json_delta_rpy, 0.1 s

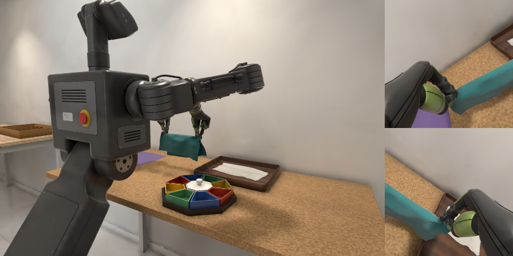R 503 -76 194, 7 5 -100, 100 1 7, 0, tips 14 48 122, 24 49 125, 6 57 124, -10 43 56, -22 42 51. L 505 123 194, 7 -7 -99, -100 0 -7, 0, tips 17 -37 123, 23 -44 124, 6 -46 125, -10 -43 56, -22 -41 51. Base. Camera -447 -627 386, 84 52 -14, 52 -85 1

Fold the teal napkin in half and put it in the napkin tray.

{"right": {"position": {"x": -0.1, "y": 0.9, "z": 0.1}}, "left": {"position": {"x": -0.1, "y": 0.9, "z": -0.1}}, "base": {"forward": -0.6, "left": -26.5, "turn_left": 0.0}}
